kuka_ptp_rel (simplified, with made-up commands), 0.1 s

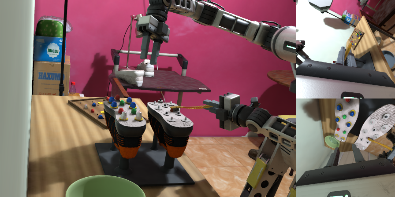R joints 104 16 -94 55 -66 72 -86, 604 -31 1136, 18 43 -88, -79 -47 -39, 40. L joints 20 42 -54 120 -103 12 -116, 380 -22 991, 40 -91 -8, -20 0 -98, 8. Torso joints 460. Base. Camera 920 1096 1350, -27 -92 -28, -96 24 12

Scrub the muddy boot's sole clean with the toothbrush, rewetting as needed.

R: PTP_REL {A1 -0.04, A2 -0.09, A3 0.00, A4 -0.17, A5 0.01, A6 0.02, A7 -0.08}
L: PTP_REL {A1 4.01, A2 -0.53, A3 -1.26, A4 -3.82, A5 10.18, A6 -0.10, A7 -7.79}
L: GRIP(0.1)
